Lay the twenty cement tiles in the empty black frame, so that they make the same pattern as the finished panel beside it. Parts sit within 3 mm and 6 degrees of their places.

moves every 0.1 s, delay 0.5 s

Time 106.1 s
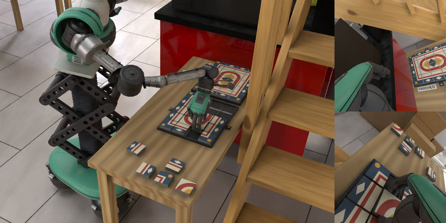C537 R537765582503599511455511412051t515514625i524580626m506579626r490543556l478542551e466708573 L534678721499600500401499514096t515512623i521394624m504394625r487393622l472396602e475685778

R499500501t500498500i500502500m500501500
R499492501t500498500i499502500m500502500
R499484499t500497500i500503500m500503500
R499479491499496499500t500495500i500504500m500504500r500498503l501498502
R496481481499490499500t500497500i500502500r500497504l500499503
R492486463498480498500r500498506l501498505
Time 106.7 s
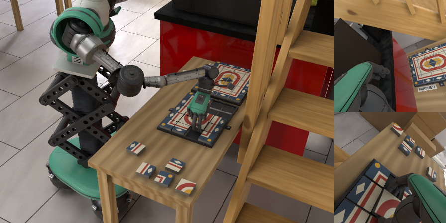C537 R537766582503599511455511412055t515512625i524582626m506581626r490543556l478542551e466708573 L534678721499600500401499514096t515512623i521394624m504394625r487393622l472396602e475685778

R488491447497471498500l500499503
R485495437497466498500e452483455
R484498435497464498500r500500502l500500502e448481459
R484501434497464498500r500500502e445481465
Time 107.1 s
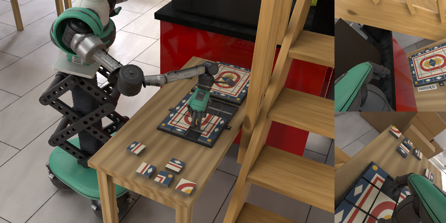C537 R536760580503599510458511410062t515508625i524585626m506585626r490542558l478541552e464706569 L534678721499600500401499514096t515512623i521394624m504394625r487393622l472396602e475685778

R484503434496464498500r500500502
R485505434497464499500r500500502l501500502
R485507434497463499500r500500502
R485508434497463499500
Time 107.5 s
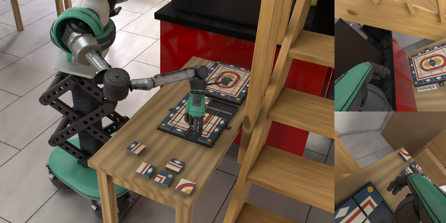C537 R532757558502600508497508400063t515508625i523585626m506585626r490540562l478540556e447700552 L534678721499600500401499514096t515512623i521394624m504394625r487393622l472396602e475685778

R485507435498464499500
R487506441498469499500
R489507450498474499500
R493507466498481499500
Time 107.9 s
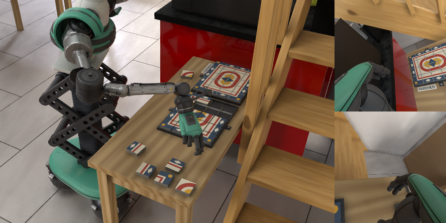C537 R525759528500600505553504415063t515508625i523585626m506585626r490540565l479539559e427694543 L534678721499600500401499514096t515512623i521394624m504394625r487393622l472396602e475685778

R496507479499488499500
R498504490
hold
hold
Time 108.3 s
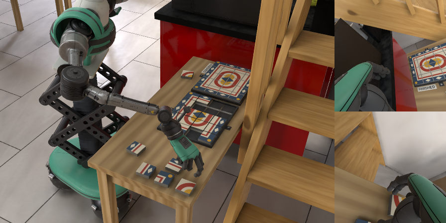C537 R521761506499600502582501443063t515508625i523585626m506585626r490540566l479540559e422692541 L534678721499600500401499514096t515512623i521394624m504394625r487393622l472396602e475685778

hold
R500504501499499500500
R500507501
R500510501
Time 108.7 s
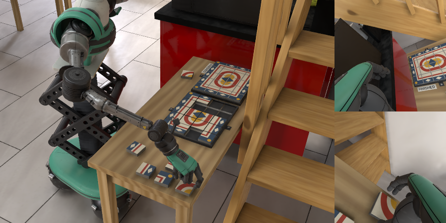C537 R519763498500600501590500456063t515508625i523585626m506585626r490540566l479540559e423693542 L534678721499600500401499514096t515512623i521394624m504394625r487393622l472396602e475685778

R500511500t500502500i500498500m500497500
R500509500t500504500i500496500m500495500
R500505500t500504500i500496500m500494499
R500501500t500504500i500496500m500494499
